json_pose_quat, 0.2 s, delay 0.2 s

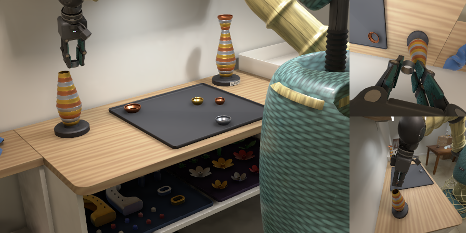R 905 177 255, 32 -8 -94, 22 98 -1, 30. Camera -550 918 669, 73 -57 -37, -63 -77 -5
{"arm": {"position": [0.905, 0.177, 0.255], "rotation": [0.167, 0.107, 0.980, -0.024], "gripper": 0.030}}

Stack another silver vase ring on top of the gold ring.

{"arm": {"position": [0.920, 0.209, 0.255], "rotation": [0.172, 0.095, 0.980, -0.018], "gripper": 0.026}}
